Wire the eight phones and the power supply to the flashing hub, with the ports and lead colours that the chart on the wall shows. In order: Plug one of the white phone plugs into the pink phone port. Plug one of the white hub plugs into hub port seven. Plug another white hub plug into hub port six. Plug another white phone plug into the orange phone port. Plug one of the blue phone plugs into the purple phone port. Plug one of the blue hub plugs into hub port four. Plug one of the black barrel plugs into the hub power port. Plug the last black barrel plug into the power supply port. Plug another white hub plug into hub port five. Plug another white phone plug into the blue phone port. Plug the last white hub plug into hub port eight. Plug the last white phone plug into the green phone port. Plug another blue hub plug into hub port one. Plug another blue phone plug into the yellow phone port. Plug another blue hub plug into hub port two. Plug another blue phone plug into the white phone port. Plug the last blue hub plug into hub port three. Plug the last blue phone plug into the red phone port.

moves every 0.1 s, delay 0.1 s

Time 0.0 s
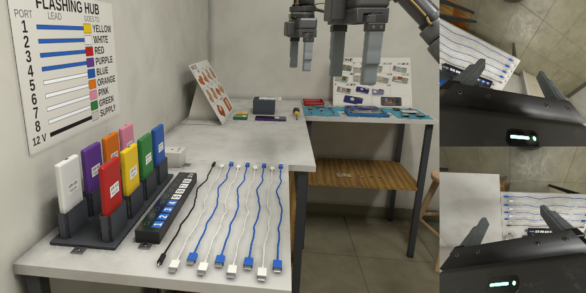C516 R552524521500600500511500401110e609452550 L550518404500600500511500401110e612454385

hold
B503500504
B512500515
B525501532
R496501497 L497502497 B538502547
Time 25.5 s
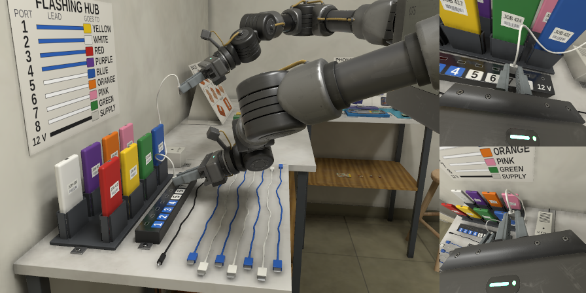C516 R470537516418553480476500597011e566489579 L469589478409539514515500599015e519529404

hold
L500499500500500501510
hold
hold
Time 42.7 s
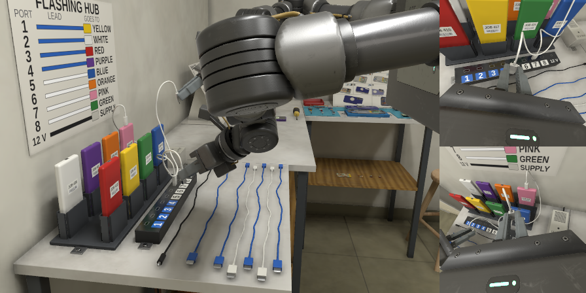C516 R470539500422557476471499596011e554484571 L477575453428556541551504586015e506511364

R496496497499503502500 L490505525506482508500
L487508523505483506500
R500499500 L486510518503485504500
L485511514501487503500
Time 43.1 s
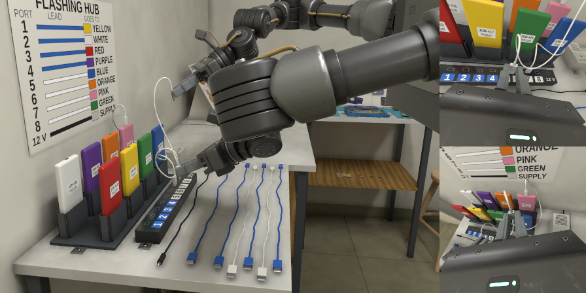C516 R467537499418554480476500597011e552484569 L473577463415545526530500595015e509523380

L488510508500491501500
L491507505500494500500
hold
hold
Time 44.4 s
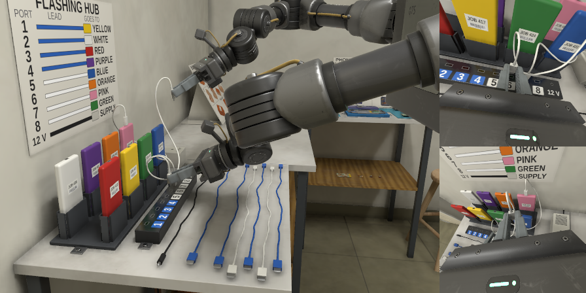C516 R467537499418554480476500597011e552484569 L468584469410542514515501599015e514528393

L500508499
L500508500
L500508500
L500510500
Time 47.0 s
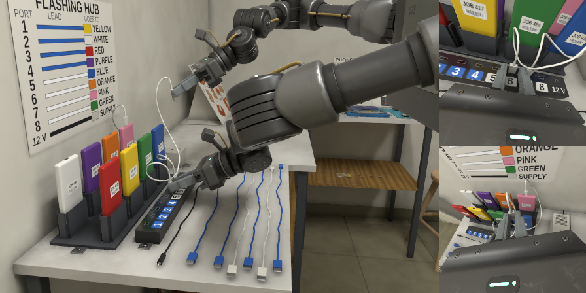C516 R467537499418554480476500597011e552484569 L468589469411543513515500599025e515529395

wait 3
L504498499
L508496498
L514492497
R500500499 L517490494500502499500
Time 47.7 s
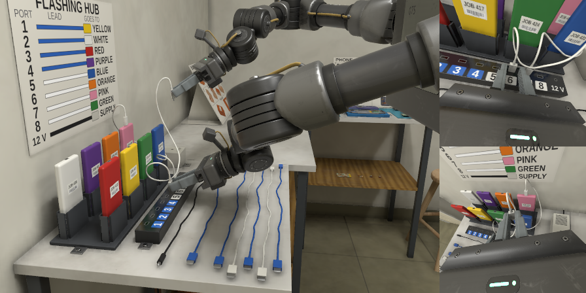C516 R467537499418554480476500597011e552484569 L469588469411543514515500599025e515530395

R496501498500501501500 L519489490499505498500
R489502496500503502500 L517490486499508496500
R478504492500505503500 L513492481498512495500
R468506488500507505500 L508495477498515493500
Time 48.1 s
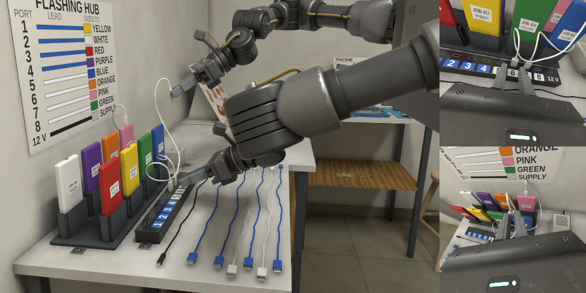C516 R466537498417553481478500597011e550485568 L476584466413545518521501598025e514531387

R458509484499509506500 L504497474497517492500e484471456
R453510482499511507500 L503498474496518491500e484464456
R454511481499512506500 L503498474495518491500
R460512481500512505500 L503498474494518491500
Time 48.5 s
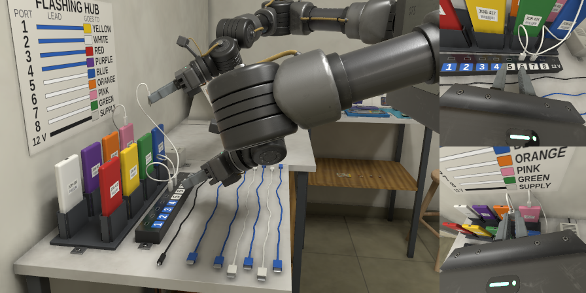C516 R451540493412547490489500599011e539489557 L479583457423554534541501591025e508522371

R467513481500512503500 L503498475493517490500
R472513482500512502500 L503498476491516490500
R478512484500511501500 L502498477490515490500
R482511486500510500500 L502497477488515490500
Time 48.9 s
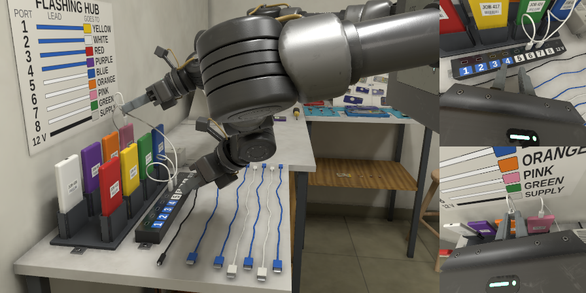C516 R437545486410543504504500600011e528495540 L480582447439566544561502580025e506510357

R488508490500507500500 L501497477488514490500
R492504493500505500500 L502496477488514490500
R496502497 L502497476488515490500
L502497476488515490500
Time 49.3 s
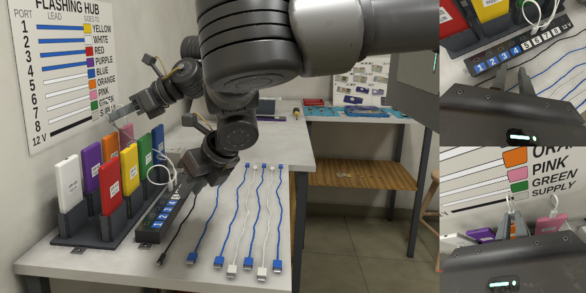C516 R431548481411543513515500599011e524499529 L481581439457580543575505566025e506500351

R500500500 L502497475488515490500
L502497476489514490500
L502496478490513491500
L502496481491511493500e500484504
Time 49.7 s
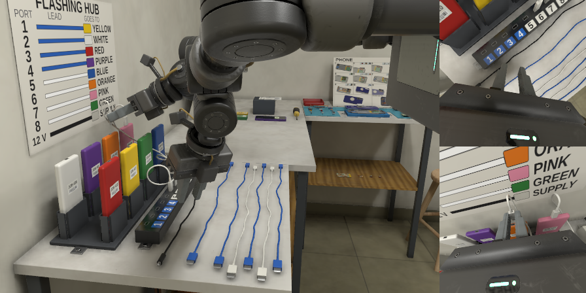C516 R431549481411543514515500599011e523500528 L482580429476590537587503549025e506492348

L501497486493508495500e500486504
L501498491495505496500
L501500495
L500500498499501499500
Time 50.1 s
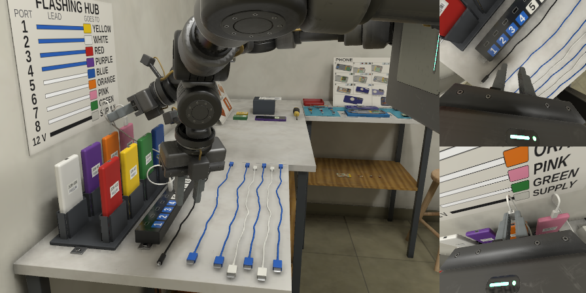C516 R431549481411543514515500599011e523500528 L482579423488595530592500538025e506487349

hold
hold
hold
R500502498
R499505496
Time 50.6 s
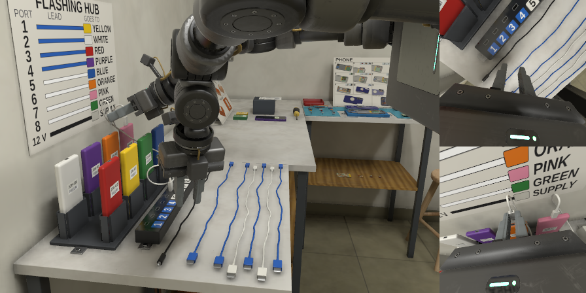C516 R431549481411543514515500599011e523500528 L482579423489595529593500537025e506487349

R499508494
R499509495
R500509497
R500508499
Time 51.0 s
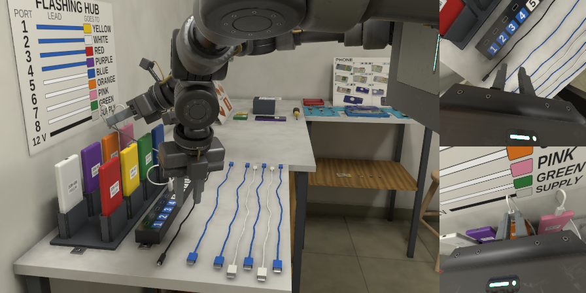C516 R430551479411543514515500599011e523501526 L482579423489595529593500537025e506487349

R500508500
R500508500
R500509500
R501510500
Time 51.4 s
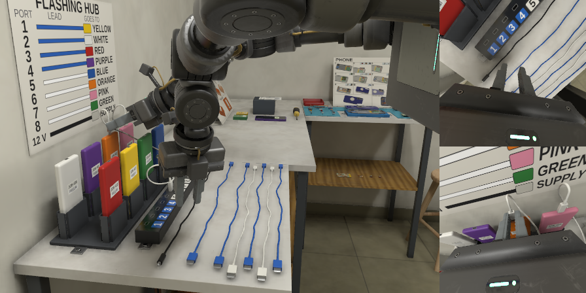C516 R430554479411543514515500599011e523502526 L482579423489595529593500537025e506487349

R501512500
R500514500
hold
hold
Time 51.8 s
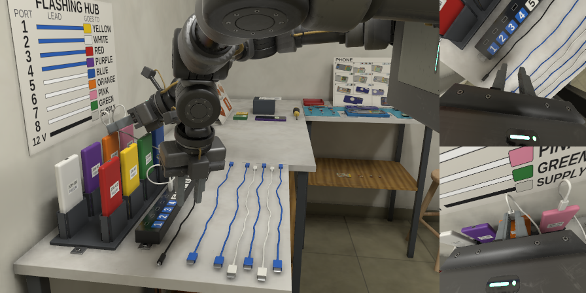C516 R431556479410541514515500599011e523503525 L483578423488595529593500537025e506487349

R500506500
R500503500
hold
hold
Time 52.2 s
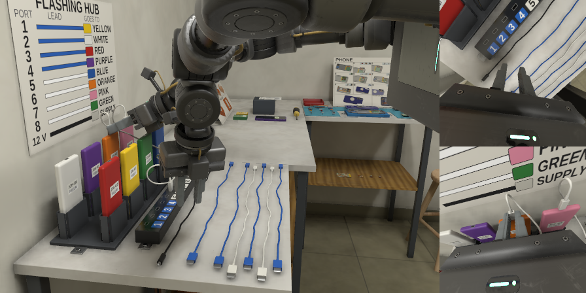C516 R431556479410542514515500599011e523503525 L482579423489595529593500537025e506487349

R500502500
hold
hold
R500500500e499496499
R500499500
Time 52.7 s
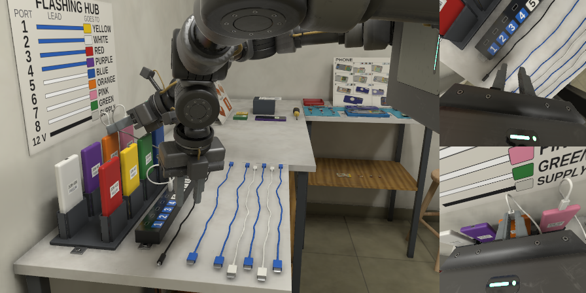C516 R430556479411542514515500599011e523503525 L482579423489595529593500537025e506487349

R500498500
hold
hold
R500499500500500500510
R500500500500500500508
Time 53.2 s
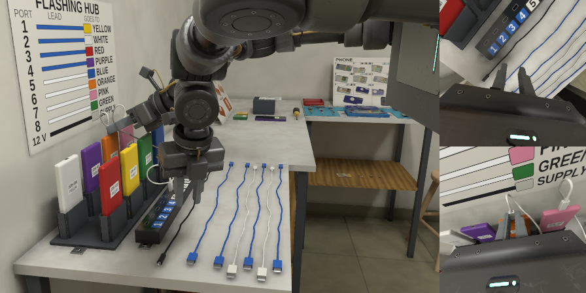C516 R430556479411543514515500599011e523502525 L482579423489595529593500537025e506487349

hold
R501500500
hold
hold
